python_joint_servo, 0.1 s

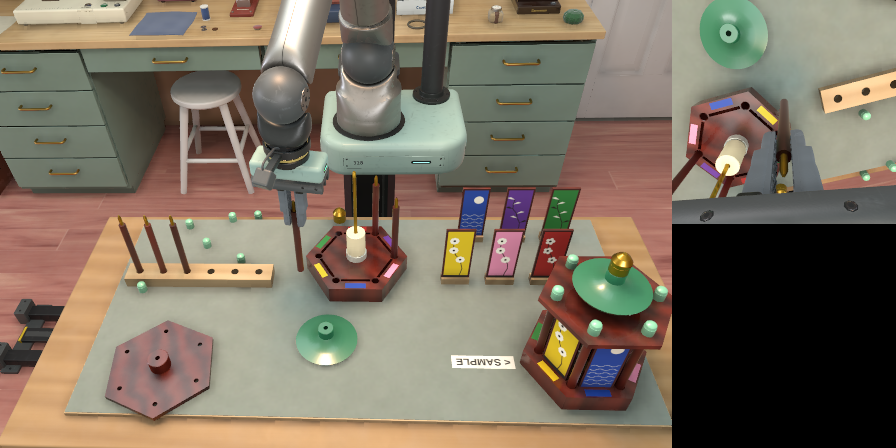R joints 10 18 -6 109 2 53 -6, 485 -117 191, 0 -1 -100, -18 -98 1, 11. Torso joints 519. Camera 1188 8 820, -74 -6 -67, -5 100 -4
arm.servo_j([0.167, 0.306, -0.104, 1.910, 0.032, 0.927, -0.108])
arm.gripper.move(0.011)
torso.move(0.519)

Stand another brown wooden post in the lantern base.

arm.servo_j([0.080, 0.296, -0.076, 1.924, 0.025, 0.922, 0.009])
arm.gripper.move(0.000)
